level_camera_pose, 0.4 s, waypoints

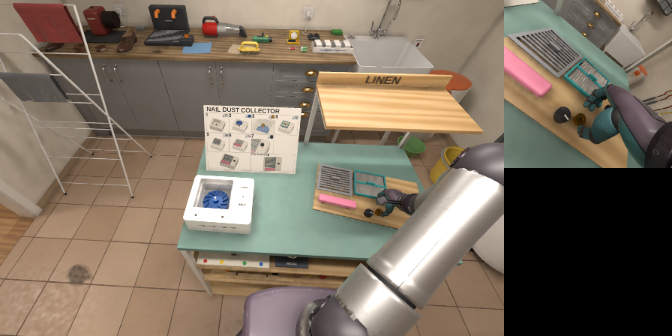R 516 802 467, 0 100 0, 16 0 99, 38, tips 15 20 125, 24 74 125, 6 74 125, -10 40 66, -22 39 60. Base. Camera 847, 0 76 64, 100 0 0
R629700367500600500516500599038t500500500i500500500m500500500r500500500l500500500 B500500500

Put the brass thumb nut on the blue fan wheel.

R629706366500600500516500599025t500507500i500494500m500494500r500501499l500499499
